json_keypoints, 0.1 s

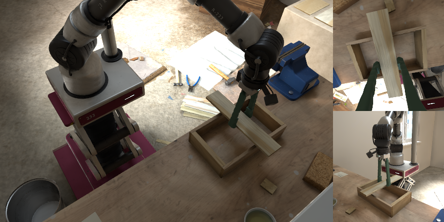R 532 306 103, 1 0 -100, -1 -100 0, 52. Camera 805 -168 761, -51 36 -78, 58 81 0
{"arm": {"points": [531.1, 305.2, 223.1, 532.3, 341.5, 103.2, 531.8, 269.5, 103.0]}}

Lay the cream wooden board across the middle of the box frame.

{"arm": {"points": [532.4, 303.1, 208.2, 533.6, 334.7, 88.3, 533.1, 272.0, 88.1]}}
